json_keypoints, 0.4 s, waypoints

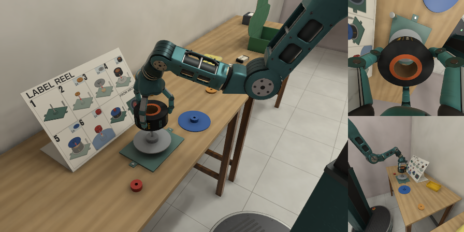R 417 307 162, 1 0 -100, -98 -21 -1, 108, tips 0 -63 153, 54 31 152, -54 31 153. Base. Camera -206 602 687, 67 -41 -62, -52 -85 1
{"arm": {"points": [416.4, 306.4, 282.4, 479.8, 320.3, 162.7, 354.5, 292.8, 162.0], "thumb": [0.0, -62.7, 153.3], "index": [54.0, 31.2, 152.4], "middle": [-53.9, 31.1, 152.6]}, "base": [0.0, 0.0, 0.000]}

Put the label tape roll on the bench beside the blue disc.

{"arm": {"points": [442.6, 169.6, 266.4, 499.9, 173.4, 146.7, 386.4, 166.0, 146.1], "thumb": [0.0, -41.2, 152.5], "index": [18.6, 11.1, 146.2], "middle": [-19.3, 10.9, 147.3]}, "base": [0.1, 0.0, 0.000]}
